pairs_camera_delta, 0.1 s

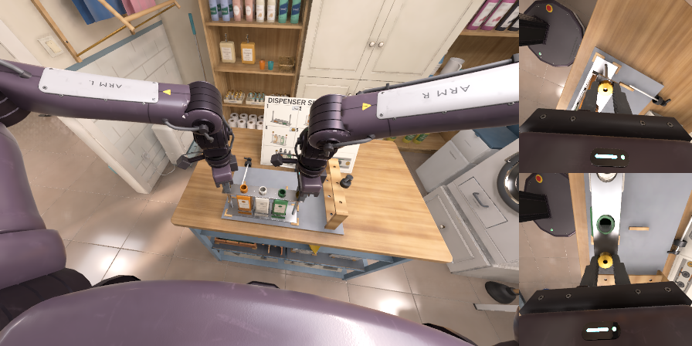R 129 63 539, 1 62 79, 3 -79 62, 23. L -107 39 557, 0 62 79, -27 -76 59, 23. Base. Camera 1512, 0 -61 -79

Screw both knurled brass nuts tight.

R: position x=-1 y=-1 z=+0 rotation rx=+0.4 ry=+17.3 rz=+22.3 grip=-4 | L: position x=+1 y=+0 z=-1 rotation rx=-0.1 ry=+17.8 rz=+22.8 grip=-6 | base forward=+0 left=+0 turn_left=+0.0
